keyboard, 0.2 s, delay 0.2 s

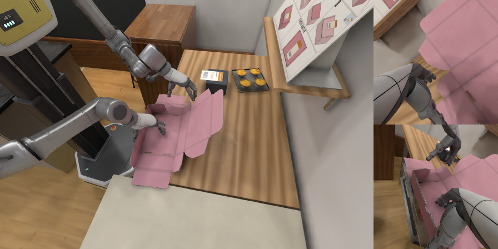R -190 630 407, -13 99 -9, 86 16 48, 104, tips 9 -8 133, 25 112 135, 7 113 135, -11 113 131. L -44 594 595, 2 100 0, -99 2 13, 104, tips 9 11 133, 25 -112 135, 6 -113 135, -12 -114 131. Base. Camera 1478, -2 81 58, 100 3 0

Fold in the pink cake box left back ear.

L> a21 r7 w5 e2 j3
